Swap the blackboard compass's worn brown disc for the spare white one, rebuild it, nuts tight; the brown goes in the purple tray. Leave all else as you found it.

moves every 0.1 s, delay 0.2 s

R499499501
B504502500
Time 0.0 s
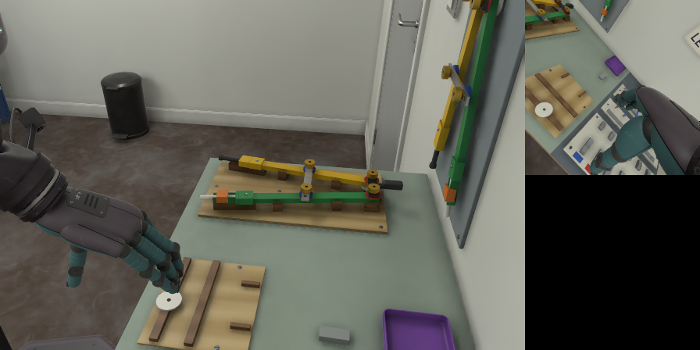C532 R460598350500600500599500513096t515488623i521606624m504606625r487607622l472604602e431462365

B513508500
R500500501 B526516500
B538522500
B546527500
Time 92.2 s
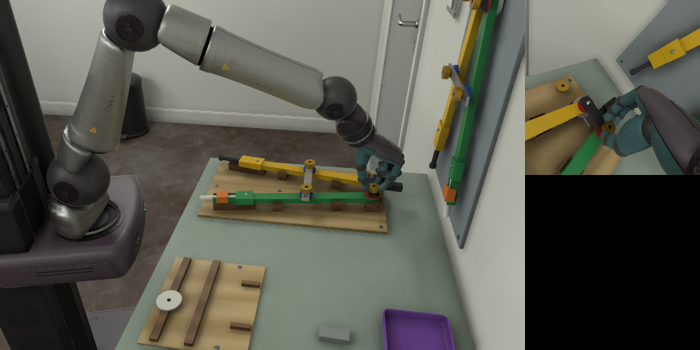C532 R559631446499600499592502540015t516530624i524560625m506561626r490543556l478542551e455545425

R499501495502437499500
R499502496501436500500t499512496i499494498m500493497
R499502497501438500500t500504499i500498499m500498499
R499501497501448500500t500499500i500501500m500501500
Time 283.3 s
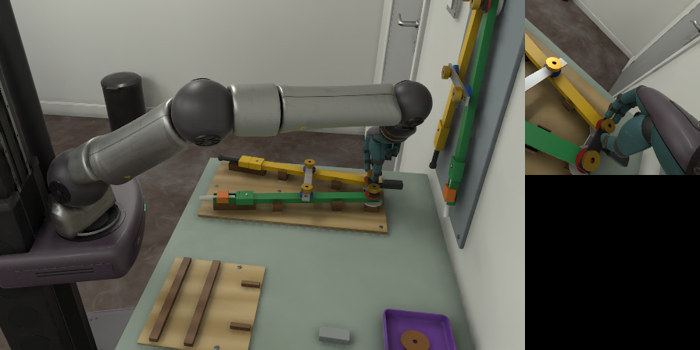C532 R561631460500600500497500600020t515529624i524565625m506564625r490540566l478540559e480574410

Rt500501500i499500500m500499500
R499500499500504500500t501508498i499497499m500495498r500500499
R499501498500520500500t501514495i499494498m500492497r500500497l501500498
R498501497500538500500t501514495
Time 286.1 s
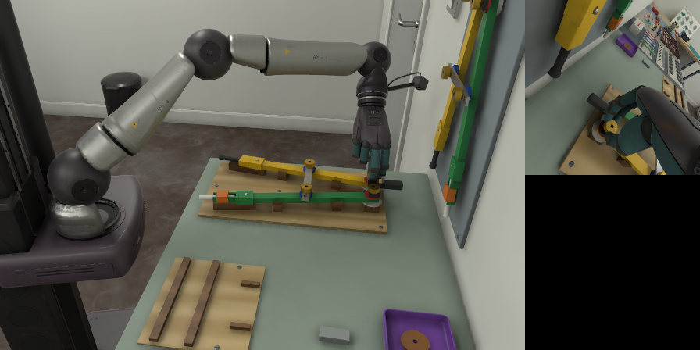C532 R562631461500600500492500400013t509533623i524559624m505564626r490543556l478542551e474571473

R497500499t499507498i500499500m500493498
Rt490498500i501502501m500501501
Rt490492501i501505501m500504501
R497500500t489491500i501507500m500505500
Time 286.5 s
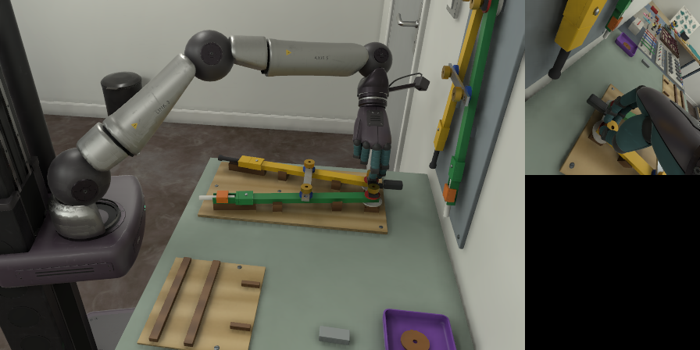C532 R562632460500600500492500400008t523537623i524557624m505563626r490543556l478542551e474571473

Rt492495499i500506500m500505499
Rm500503500
Rt499498501m500501500r500499502l500499501
Rt503497501i500503501m501500500r500497503l500500503
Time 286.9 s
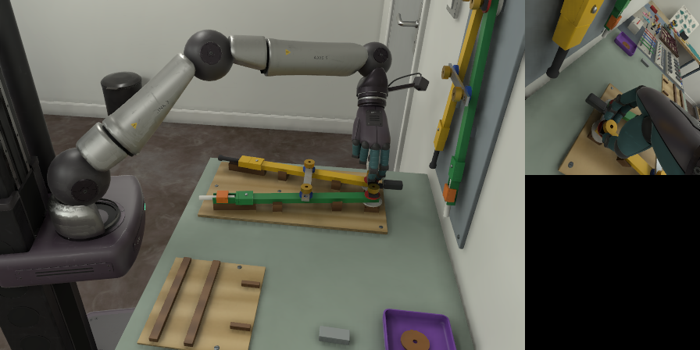C532 R561632461500600500491500400024t511528623i524564624m505569626r490543556l478542551e474571473

R499495499t504494501i500507501m501503499r500498506l500499503
R499488499t504499500i500504501m501500499r500499504l501498506
R497476498500498500500t502489500i499512500m500511499r500500503
R494466496500496499500t501486500i499514500m500513500r500500502l500500503
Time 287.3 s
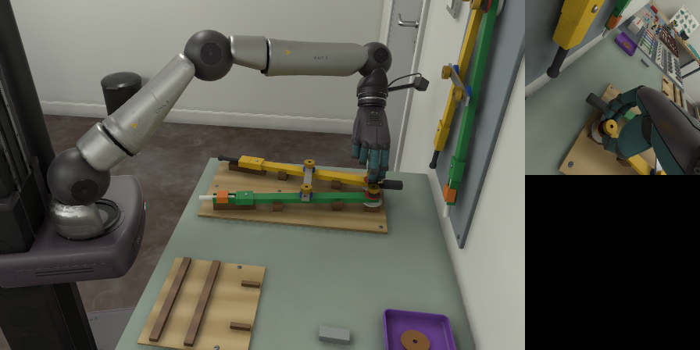C532 R561631461499600500492500400029t512525624i524568625m506570626r490540559l478541553e474571473

R483460492500489499500m500512500r500500502l500500502
R468460487500480500500r500500502
R455462482500471500500r500500502
R448465479500466500500r500500502
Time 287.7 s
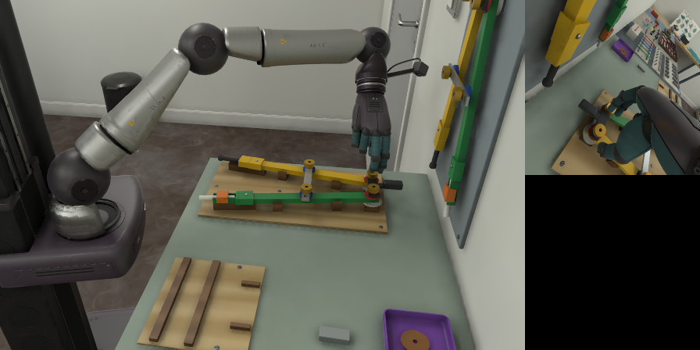C532 R560622460500600500497500400056t514512624i523582625m506583625r490540563l478540558e470566472

R446469478500465500500r500500502
R448471479500466500500
R456476482500472501500
R467482487500479501500
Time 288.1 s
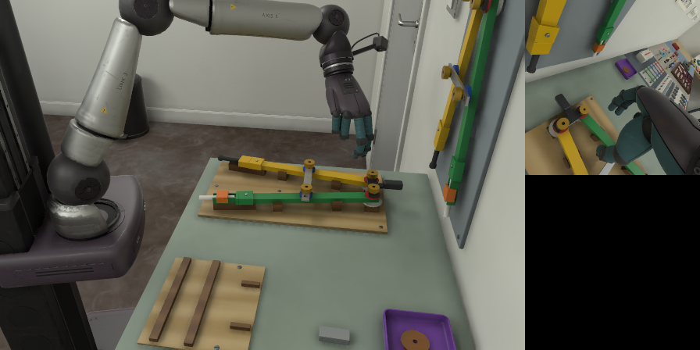C532 R542608452500600500537500407060t514509624i523584625m506584625r490540566l478539559e439540460

R480489492500487500500
R490495496500494500500
hold
hold
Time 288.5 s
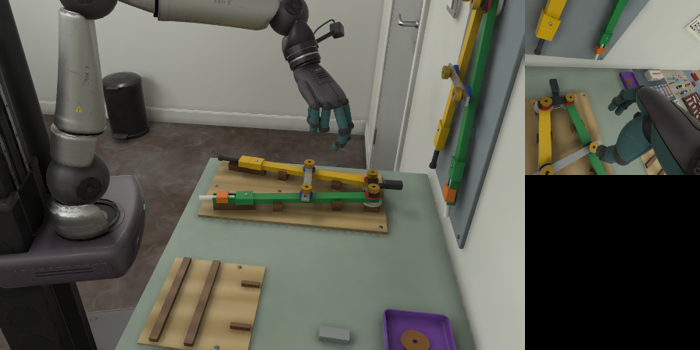C532 R532602448500600500558500418060t514509624i523584625m506584625r490540566l478539559e428536451

hold
hold
hold
hold
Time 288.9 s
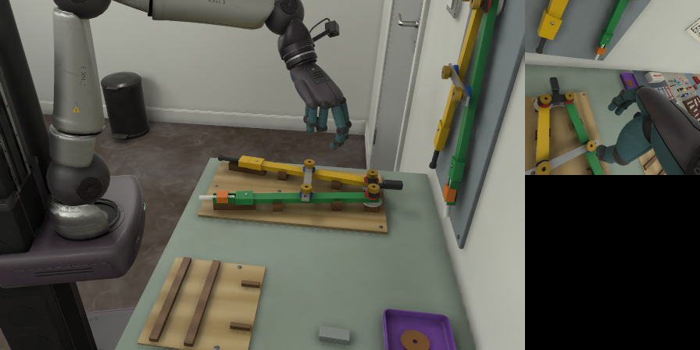C532 R531602448500600500559500419060t514509624i523584625m506584625r490540566l478539559e426535451

hold
hold
hold
hold
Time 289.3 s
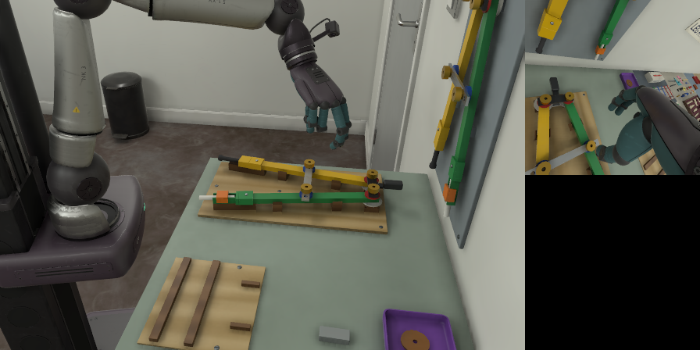C532 R531602448500600500559500419060t514509624i523584625m506584625r490540566l478539559e427535451

done
